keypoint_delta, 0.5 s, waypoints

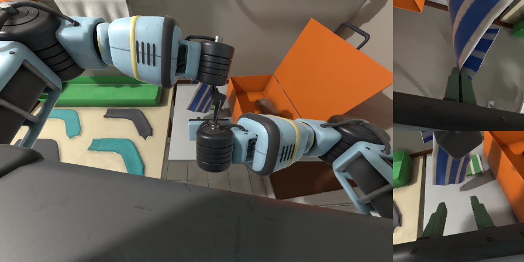R 35 357 272, 1 62 79, 100 -2 1, 43. L 32 244 441, -1 45 89, -100 0 -1, 2. Base. Head 9 57. Camera 1307, 0 84 54, 100 0 0

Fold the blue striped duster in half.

L500500500504500500495500500 B500500500 E500500
